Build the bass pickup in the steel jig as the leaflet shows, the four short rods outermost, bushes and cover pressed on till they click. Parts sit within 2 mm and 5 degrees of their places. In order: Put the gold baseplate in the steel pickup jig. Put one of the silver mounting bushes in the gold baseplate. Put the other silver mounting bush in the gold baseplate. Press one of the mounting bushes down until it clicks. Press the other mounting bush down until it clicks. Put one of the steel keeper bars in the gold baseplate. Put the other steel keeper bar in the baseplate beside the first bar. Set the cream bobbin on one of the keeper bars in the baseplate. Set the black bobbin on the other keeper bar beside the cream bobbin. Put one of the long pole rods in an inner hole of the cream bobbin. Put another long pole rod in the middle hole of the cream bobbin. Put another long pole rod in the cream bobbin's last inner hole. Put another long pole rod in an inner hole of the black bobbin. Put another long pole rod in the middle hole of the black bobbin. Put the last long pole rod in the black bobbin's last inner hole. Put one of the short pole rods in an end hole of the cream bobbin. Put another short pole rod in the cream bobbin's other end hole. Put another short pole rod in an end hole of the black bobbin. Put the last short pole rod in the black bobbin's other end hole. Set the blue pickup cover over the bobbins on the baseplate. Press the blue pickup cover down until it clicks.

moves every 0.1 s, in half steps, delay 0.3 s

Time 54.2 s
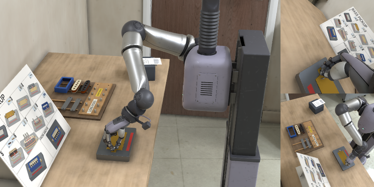C527 R479728587495600500402495482003t513531605i521547606m505547605r492536547e495649657

R500492500
R501490501
hold
hold
R501496499
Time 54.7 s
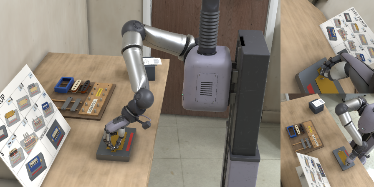C527 R479727587495600500402495482003t513531605i521547606m505547606r492536547e495649658

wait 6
R500500500
hold
hold
hold
R500502500
hold
R500504500
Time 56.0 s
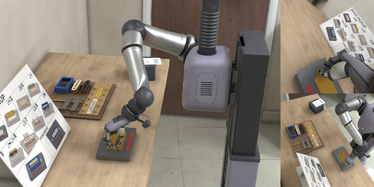C527 R479726587495600500402495482003t513531605i521547606m505547606r492536547e495648658

R501506499
R501506499
R501508499
hold
R501504501t501509497m500496498
R501502501
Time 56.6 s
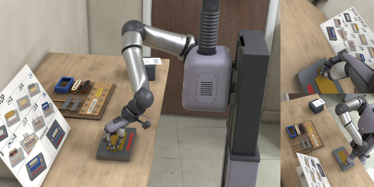C527 R479727587495600500402495482003t513531605i521547606m505547606r492536547e495649657

hold
hold
hold
R500502500
hold
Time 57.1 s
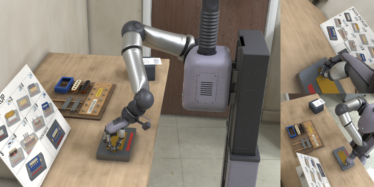C527 R479728587495600500402495482003t513531605i521547606m505547605r492536547e495649657

hold
hold
Rt500507498i499495498m500497499
R501496499t500502499i500498499m500499499
Rt500499500i500501500m500501500
R501492499t500498500i500503500m500502500
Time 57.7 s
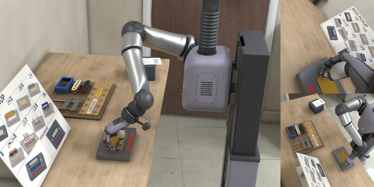C527 R479729587495600500402495482003t513531605i521547606m505547605r492536547e495649657

R501482501t500497500i500504500m500504500
R501472501t500496500i500504500m500505500
R501476501t500495500i499506500m500506500r500499504
R500484500t500497500m500504500r500498505
Rr500498506
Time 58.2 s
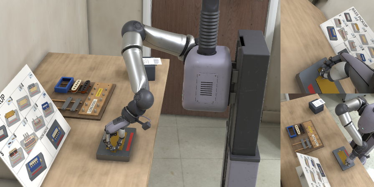C527 R479728587495600500402495482008t513528605i521549606m506549605r492536547e495649657

Ri500501500r500499505
Rr500500504
hold
Rt503502500i500503500m500501500
Rt523511497i501521500m500510503r500499506
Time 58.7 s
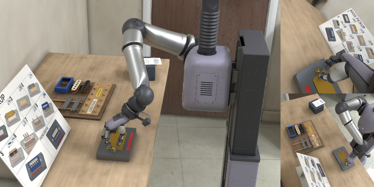C527 R479725587495600500402495482018t513524605i520555606m506554605r492534553e496647658

Rt539527487i502546492m500538502r499506528
Rt540541473i502556481m499562490r496541545
Rt520549464i501542479m498560480r494578529
Rt499541466i500522484m498540478r495580503
Rt488527479
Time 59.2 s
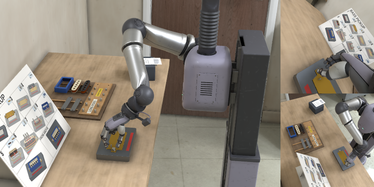C527 R479725587495600500402495482025t533533603i522574606m506566609r491532563e496647658

Rt494509492i498500500m499505495
Rt496497503i494481514m499484511r500497502
Rt495482510i492454523m499443517r502464515
Rt486471511i494434517m501416492r504427500
Rt476462503i498441506m502429467r505425470
